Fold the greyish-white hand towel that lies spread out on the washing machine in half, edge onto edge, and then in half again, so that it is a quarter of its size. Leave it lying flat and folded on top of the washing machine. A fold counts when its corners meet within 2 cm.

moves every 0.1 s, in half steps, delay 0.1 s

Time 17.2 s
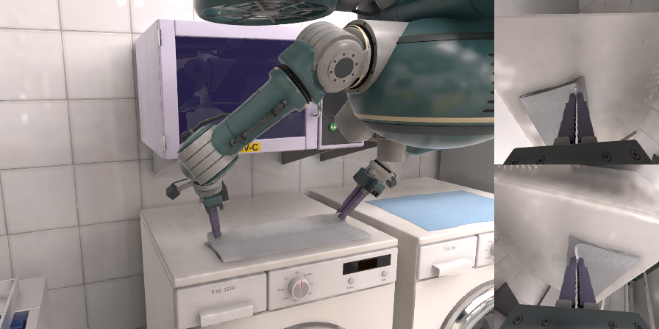C511 R564592525440580508534535413003e642522491 L480592492508590542466463586002e484529413

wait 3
R500500500502500501511 L500500500500500500512
hold
hold
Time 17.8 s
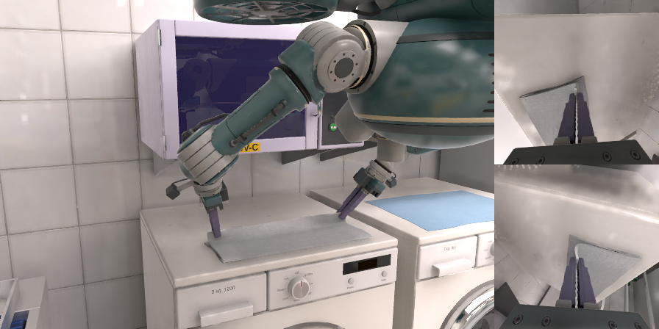C511 R564592525440579509534535413003e642523491 L480592492508590542466463586002e484529413

hold
hold
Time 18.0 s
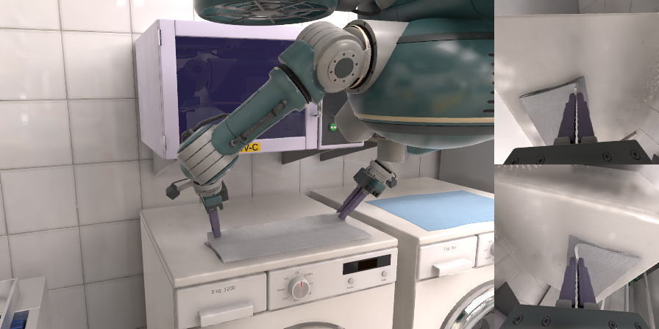C511 R564592525440579509534535413007e642523491 L480592492508590542466463586006e484528413

hold
R498502506500500500504 L497502505503500499504
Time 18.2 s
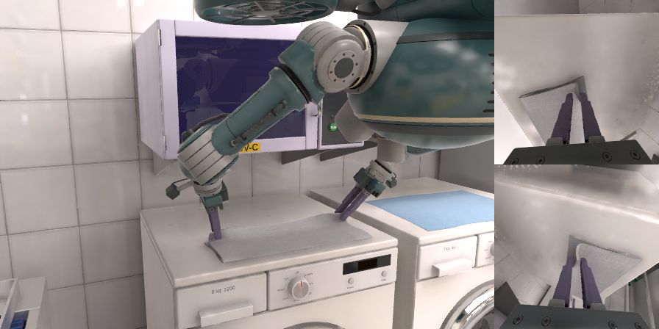C511 R564592525440579509534536413014e642523491 L480592492508590542466463586014e484528413

R495506514504498501500 L494506513507500500500
R491502523509498504506 L490502522512500504506
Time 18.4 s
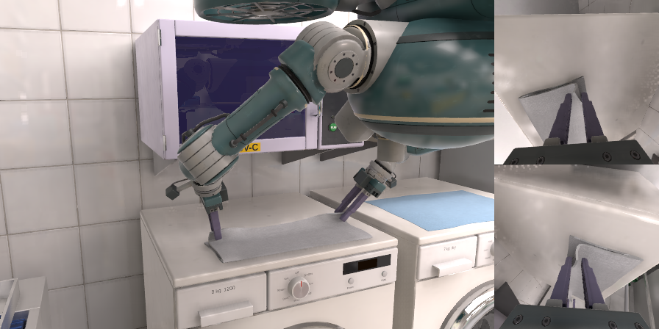C511 R564593526440579509534536413018e642523491 L480592493508590543466462586018e484529413

R491492530517498507500 L485492529515500506500
R495482525510510510493e510494500 L478480521515500506507
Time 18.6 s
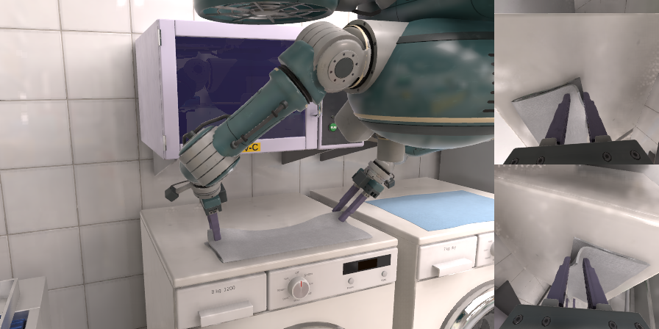C511 R563593528439578511534538414024e641523491 L479593495508588546466459585024e484529413

R505478506493528514500e528492495 L470472501512500504500
R513482487470544518488e538492487 L466474479508500503505
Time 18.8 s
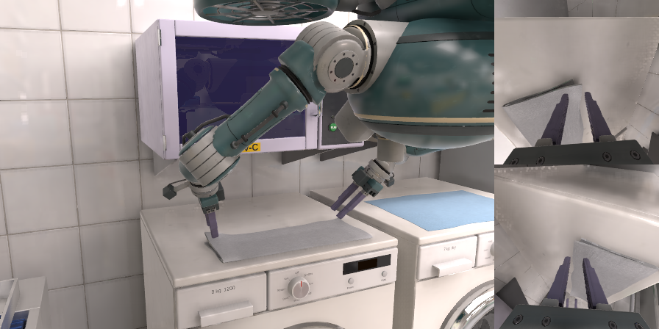C511 R563591531437576515532544416024e642523491 L477591497506586551467454582032e484529413

R519488476456554521500 L465478469
R514490476451560522490 L469482467502500501506
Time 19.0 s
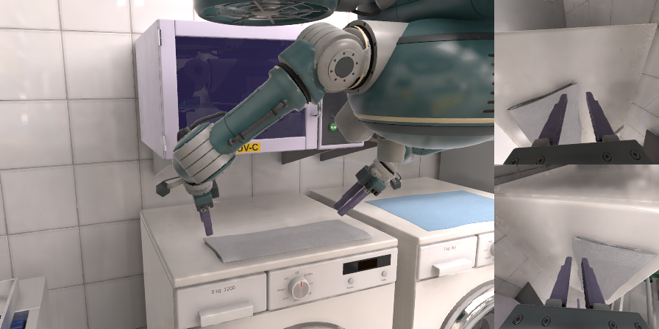C511 R564589529434573518512534407014e645522490 L473588495505584553468451581037e483528410

R511494476449562521500 L473484465
R506498477448562520500 L478486461502502501507
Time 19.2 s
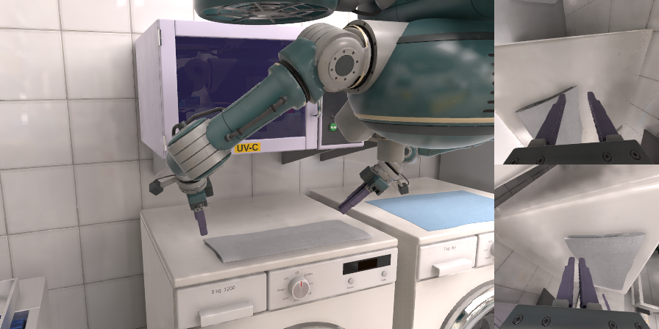C511 R566588527433571520490518402007e648522488 L470586492505584554468450580043e481525407

R502500480448562520500 L480486459
R498502482448564520500 L485486455500500500507
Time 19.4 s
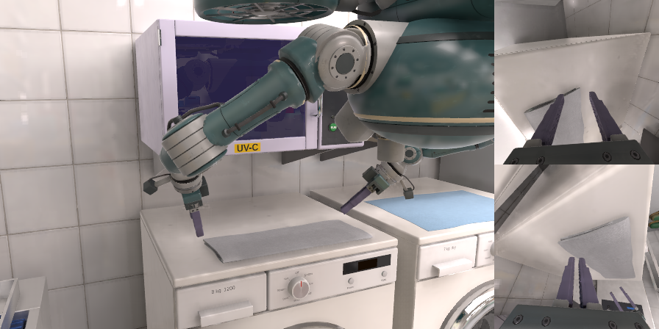C511 R566588525432570522470500405007e651524486 L468585488505584554468450580050e480523404

R494504481448564520500 L487486452
R489506480449562521503 L492488451498500499507
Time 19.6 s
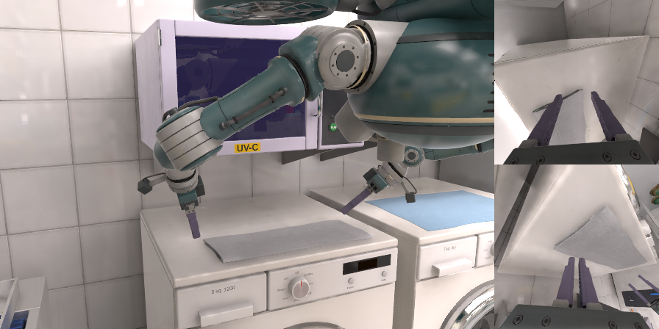C511 R566588523433570523455486412007e652526483 L467583484505584554468450580057e478520400

R485510480450560519503 L495490451497500498500
R484512484454554517492 L500494454497500498504
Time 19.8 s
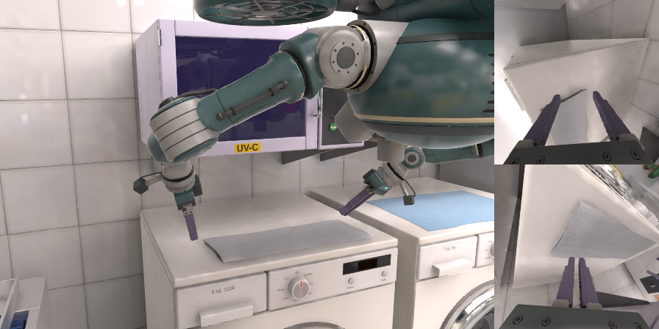C511 R565589521433570526437465431007e652529480 L466582478505584554468450581064e477517396

R482512488461546514500 L500496461497500498500
R485510490470536511500 L503498468
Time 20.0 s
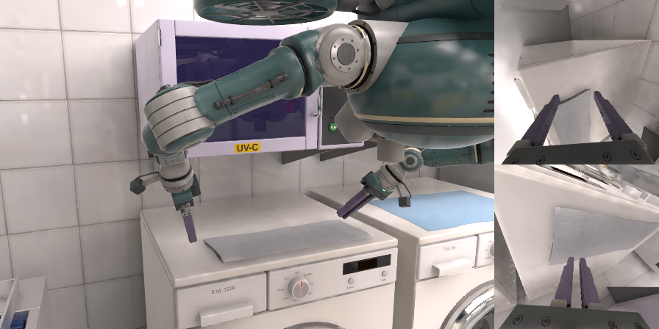C511 R563590519434570527428452449010e650533477 L466581474505585553468451581068e476513392

R488508492478526507500 L504498476497500501500
R493504495487516505500 L505500486497500501500
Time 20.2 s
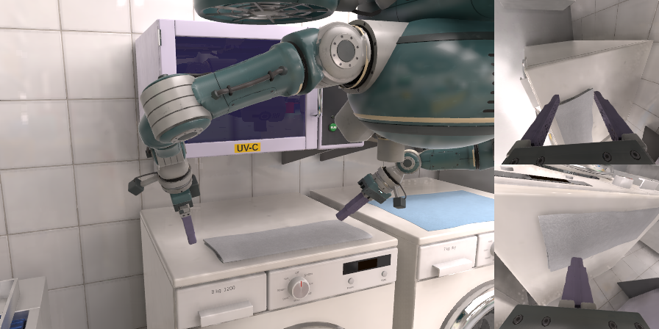C511 R562591518435570528425445463000e648536475 L466581471506585552467452581068e475509390

R497502498493508503500 L502500494498500499500
L499500497498500499503
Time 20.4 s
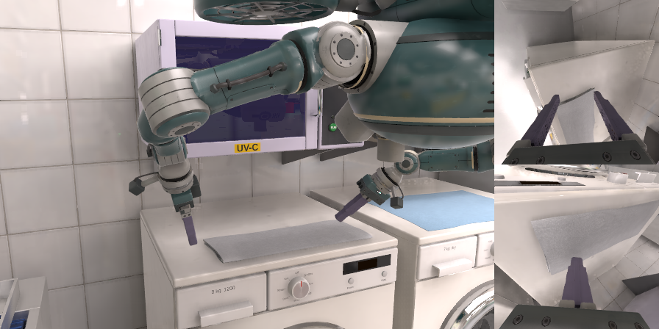C511 R561591518435571528424443469000e647537474 L466581470505585552468453582068e475507390

R500500500
hold
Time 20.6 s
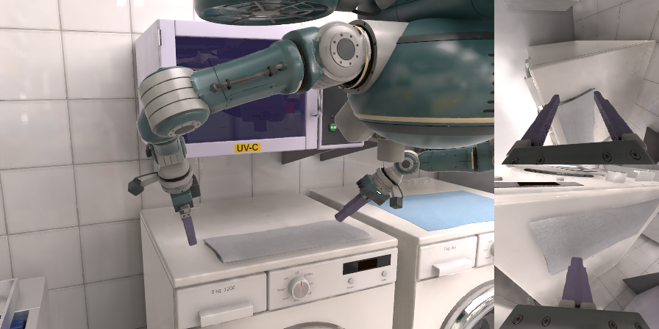C511 R561591518435571528424443469000e647537473 L466581469506586551467453582068e475507390

hold
hold
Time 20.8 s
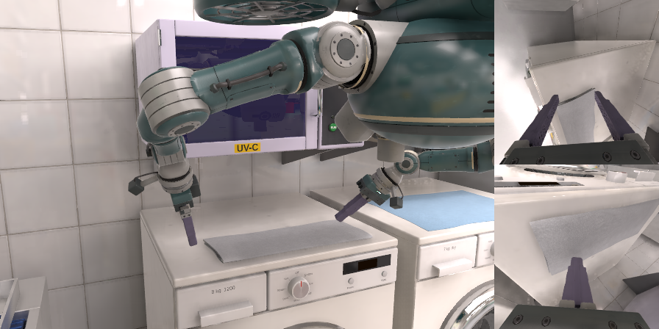C511 R561591518435571528424443469000e647537474 L466581470506586551467453582071e475507390

hold
R499514497
R501526496498500499500
R502532494
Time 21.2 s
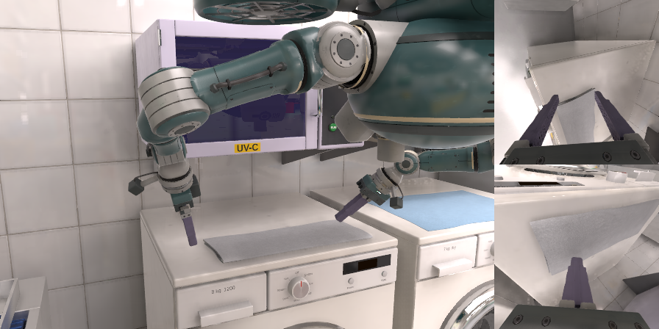C511 R561592518435571528424443469000e647537473 L466581470506586551467453582071e475507390

R504522498
R511514502
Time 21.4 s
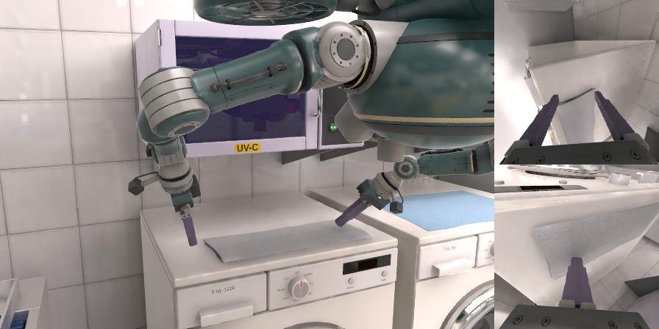C511 R562595517435571528424443470000e646538473 L466581470506586551467453582071e475507390

R522508508
R539506514
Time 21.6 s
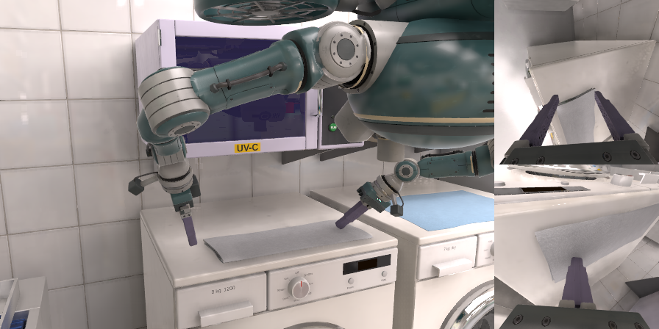C511 R562596517435571528424443470000e646538473 L466581470506586551467453582071e475507390

R554504520
R563504524 L502500501
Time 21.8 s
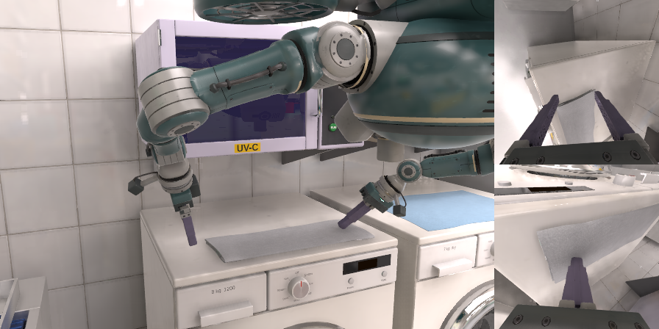C511 R565597519435571528424442470000e648537473 L466581470506586551467453582071e475507390

R563504524
R559504524
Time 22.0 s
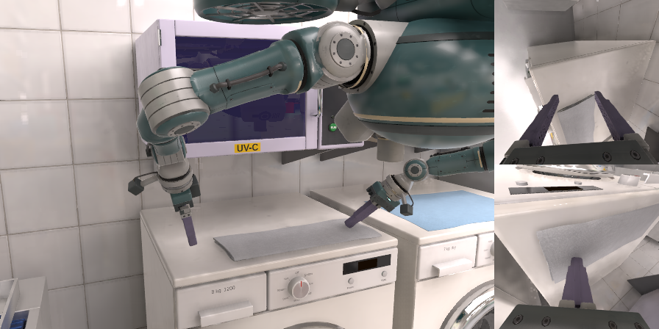C511 R569597520435571528424442469000e652534474 L466581470506586551467453582071e475507390

R552504519
R539504514
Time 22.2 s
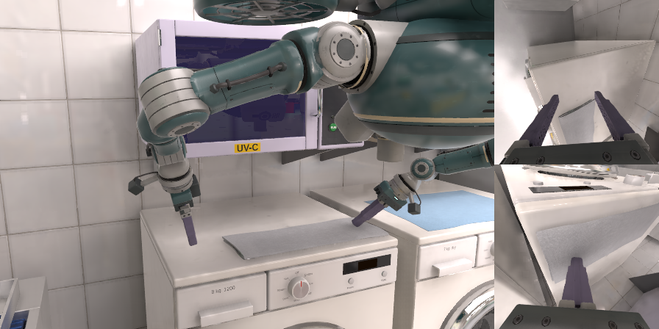C511 R576597523435571528424442469000e655531475 L466581470506586551467453582071e475507390

R529502510
R518492505
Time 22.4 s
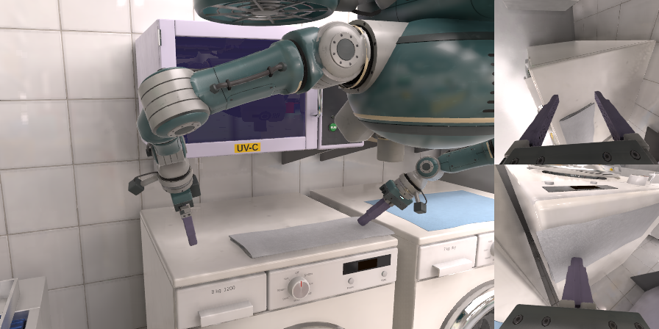C511 R580597525435571528424442469000e656529476 L466581470506586551467453582071e475507390

R514480505501502498512
R511468512502500497500
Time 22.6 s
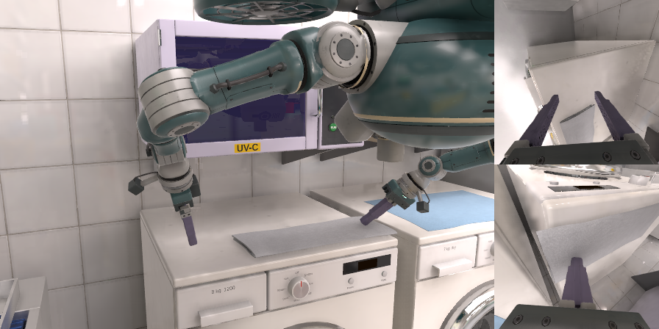C511 R581596525435571528424442470000e657528476 L466581470506586551467453582071e475507390

R517462524501500496540
R528466534502500494540
